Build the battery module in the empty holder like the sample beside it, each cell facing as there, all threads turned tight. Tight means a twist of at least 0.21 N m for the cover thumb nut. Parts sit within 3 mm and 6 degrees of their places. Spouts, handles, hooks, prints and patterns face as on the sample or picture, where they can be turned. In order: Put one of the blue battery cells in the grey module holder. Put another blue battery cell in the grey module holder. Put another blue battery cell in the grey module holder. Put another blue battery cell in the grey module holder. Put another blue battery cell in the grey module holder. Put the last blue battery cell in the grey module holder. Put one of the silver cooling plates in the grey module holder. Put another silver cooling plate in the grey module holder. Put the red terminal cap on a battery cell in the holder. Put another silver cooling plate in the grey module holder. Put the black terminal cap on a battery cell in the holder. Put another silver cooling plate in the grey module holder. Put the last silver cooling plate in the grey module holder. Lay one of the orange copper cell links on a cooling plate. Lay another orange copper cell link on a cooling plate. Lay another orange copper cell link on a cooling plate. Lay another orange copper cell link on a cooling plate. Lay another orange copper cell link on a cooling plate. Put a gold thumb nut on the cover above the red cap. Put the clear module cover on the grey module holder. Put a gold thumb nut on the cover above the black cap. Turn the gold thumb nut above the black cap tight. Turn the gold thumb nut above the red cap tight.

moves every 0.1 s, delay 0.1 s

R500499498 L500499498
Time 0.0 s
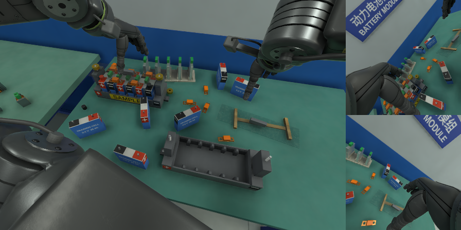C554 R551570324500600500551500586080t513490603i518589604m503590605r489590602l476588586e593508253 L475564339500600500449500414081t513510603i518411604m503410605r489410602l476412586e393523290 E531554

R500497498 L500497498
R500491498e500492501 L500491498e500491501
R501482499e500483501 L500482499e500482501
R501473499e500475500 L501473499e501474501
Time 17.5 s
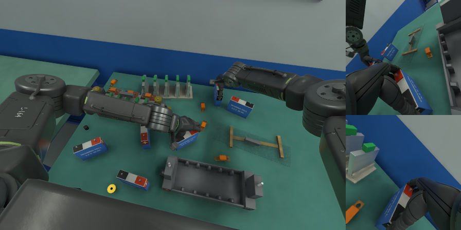C555 R556639383501600500507500600080t513488602i518597600m503596603r490588602l476587586e580564296 L514639320500600500412500452081t513513602i518402600m503405604r490414602l476415587e421575313 E512555

R499475496 L500475498500498500500
R499461492 L500462499500494499500t498474503m501519502
R499452480501501500500e523464492 L501462500501488499500e502485505
R500450468500502500500e529460487 L502474501501483500500e507493505
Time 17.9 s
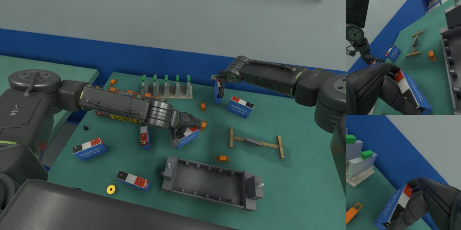C555 R556631381501600500507500600080t514487602i518597600m503596603r490588602l476587586e584559294 L514631319500600500414500448081t514514602i518403600m503405604r490414602l476415587e420572313 E512555

R500453459500502500500e532461482 L503485503501480500500e511502504
R500456454499503500500e532466479 L504492504500479500500t497474503i499529507e513506504
R499459452t498524503i499474507e530469477 L503494504500478500500e515507504
R499459452499503500500e526472476 L503494504500478500500e517500506
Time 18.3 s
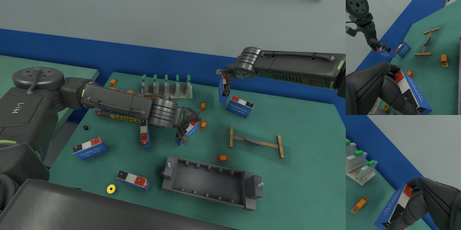C555 R556616368501600501510499600080t514487602i518597600m503596603r490588602l476587586e595546288 L514626321500600500429500430081t514514602i518403600m503405604r490414602l476415587e422571315 E512555

R499462455500503500500e522475477 L502494503500478500500t496475503m501519502e519494508
R499466460e518479479 L502493503501479500500e521489509
R499474469e512485485 L502493503501479500500e523486510
R499482479499501500500t497523503m501483503e507490490 L503493503501479500500e528472512
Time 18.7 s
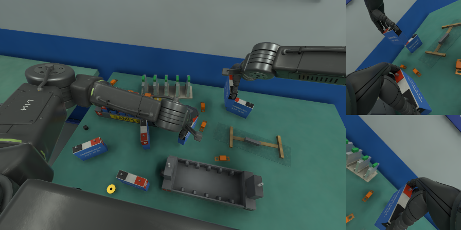C555 R555603353501600501513499599080t514487602i518597600m503596603r490588602l476587586e604537280 L515624323500600500450500413081t513514602i518403601m504405604r490414602l476415587e428570317 E512555

R499490488e503495496 L502495503500480500500e531459514
Re500497499 L501495504500481500500e532453511
L500495503500486500500t497476503i499530507m501520502e525462507
L500495502501490500500e519474504
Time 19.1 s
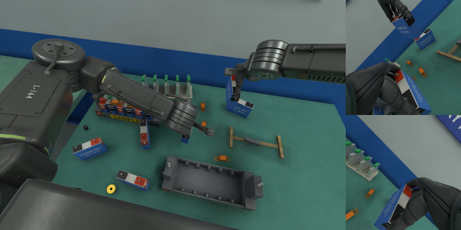C555 R555601349501600500514500599080t513487602i518597600m504595603r490588602l476587586e606534277 L516623325500600500472500404081t513514602i518403601m504405604r490414602l476415587e438559322 E512555

hold
Rt497523503i499473506
Lt498477503i498531507
hold
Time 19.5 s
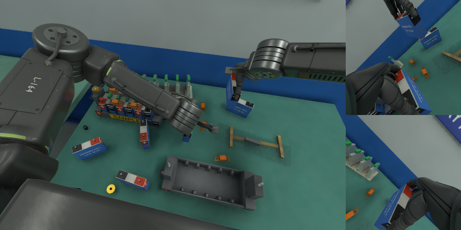C555 R555600349500600500514500599080t513487602i518596600m504595603r490588602l476587586e606533277 L516622325500600501478501402081t512514602i519403601m504405604r490414602l476415587e443552323 E512555

hold
hold
Rt498522503m500483502 L499498498
L499498497t498478503m500521502
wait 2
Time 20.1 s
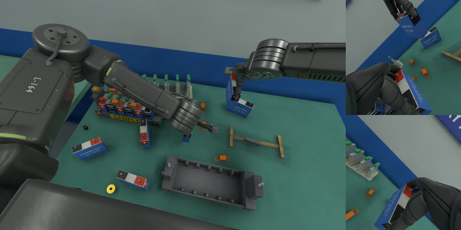C555 R555600349500600500514500599080t512486602i518596600m504595603r490588602l476587586e606533277 L516622325500600501478501402081t513514602i518403601m504405604r490414602l476415587e443552322 E512555

hold
B499500500
Lt499478503i498532507 B492498500
L499498498 B479495500
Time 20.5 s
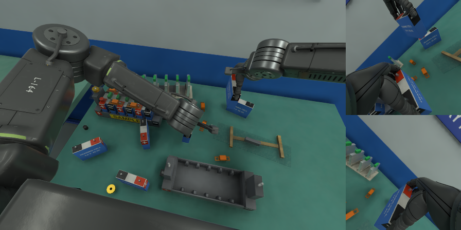C555 R555600349500600500514500599080t512486602i518596600m504595603r490588602l476587586e606533277 L516622325500600501478501402081t513514602i518403601m503405604r490414602l476415587e443552322 E512555

Rt499522503i499472506m500482502 L499497496500500500500 B464491500
R499494492 B451489500
B444487500
B442487500
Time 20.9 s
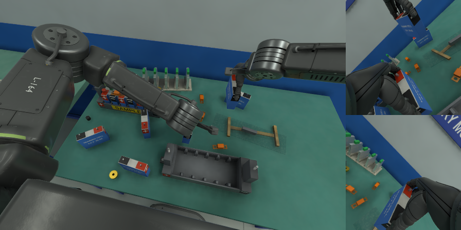C556 R555600348500600500514500599080t513486602i518596600m504595603r490588602l476587586e606533278 L516622323500600500478500402081t514514602i518403601m503406604r490414602l476415587e442552324 E512555

B446487500
B454489500
Lt496477503i499533507m502520502 B466492500
B481496500
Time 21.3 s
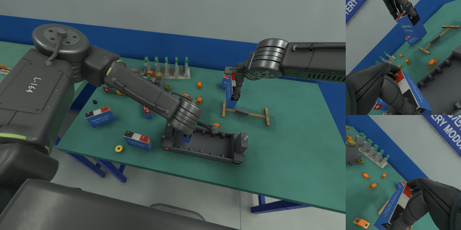C555 R555600350500600500514500599080t513486602i518596601m504595603r490588602l476587586e606534281 L516622326500600501478501402081t514514602i518404601m503406604r490414602l476415587e443552326 E512555

hold
hold
hold
hold
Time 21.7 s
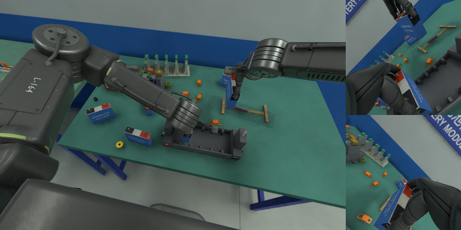C555 R555601350500600500514500599080t513486602i518596601m504595603r490588602l476587586e606534277 L516623325500600500478500402081t513514602i518404601m504406605r490414602l476415587e443552322 E512555

L499496494
hold
Ri499471506m501481502
hold
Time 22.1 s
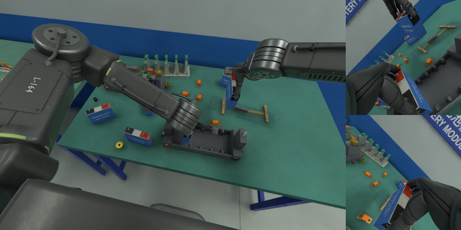C555 R555600350500600500514500599080t513486602i518596601m504595603r490588602l476587586e606533277 L516622325500600501478501402081t513514602i518404601m504406605r490414602l476415587e443552323 E512555

hold
hold
hold
hold
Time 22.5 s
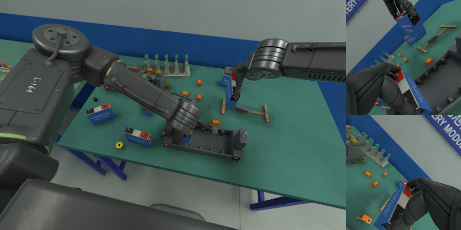C555 R555600349500600500514500599080t513486602i518596601m504595603r490588602l476587586e606533277 L516623325500600500478500402081t513514602i518404601m504406605r490414602l476415587e443552322 E512555

L499498498500500499500
L498500499499500497500e495497500
L497501500498500496500e495493499
Re499500501 L497502500498500496500e496492499
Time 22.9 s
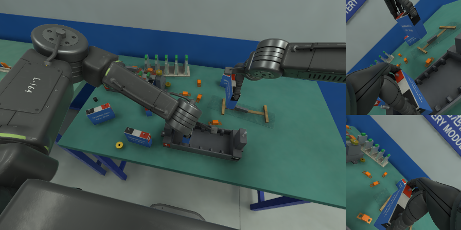C555 R555600350500600500514500599080t513486602i518596601m504595603r490588602l476587586e606534277 L516623325502600499478500402081t513514602i518404601m504406605r490414602l476415587e442552322 E512555

L498507499499500497500e502491500
L499512498e506493501
L499520498e509503501
L499523499e508510502
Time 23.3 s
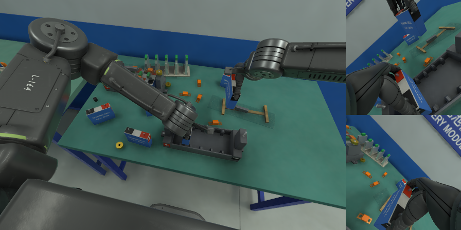C555 R555600350501600500514500599080t513486602i518596601m504595603r490588602l476587586e606533277 L516627325505600498478499402081t513514602i519404601m504406605r490414602l476415587e442550322 E512555

Re499500501 L500522499e506514501
L499518499t499483503i498523506m501515502e504513500
L499510499t499494502i499508503m500505501e503507500
L499504498t500501500i500499500m500499500r500499500
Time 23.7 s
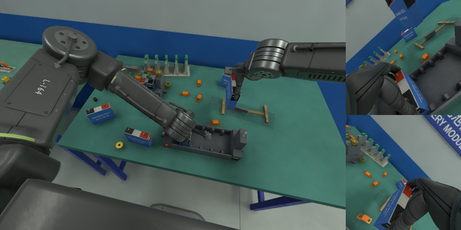C555 R555600349500600500514500599080t513486602i518596601m504595603r490588602l476587586e606533277 L516635325505600498478499402081t513515602i518403601m504405604r490414602l476415587e445554323 E512555

Li500499499m500499499r500498500l500498499
L499499498t500501500i500499499m500498499r500497500l500497498
Li500498498m500498498r500497500l500497498
R499498498 L499499499t500502499i500496497m500495497r500493498l500494496
